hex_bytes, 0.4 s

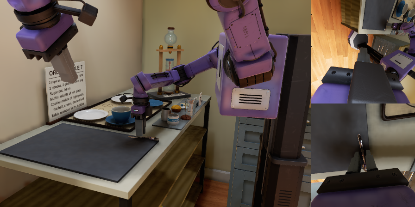R -53 425 1096, 1 100 0, 32 -1 95, 20. L -172 97 553, 15 85 51, 35 -53 77, 0. Base. Camera 464, 1 26 96, 100 -2 0

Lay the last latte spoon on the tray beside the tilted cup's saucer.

800801857800800800C9B800800800800800800FF1800800800
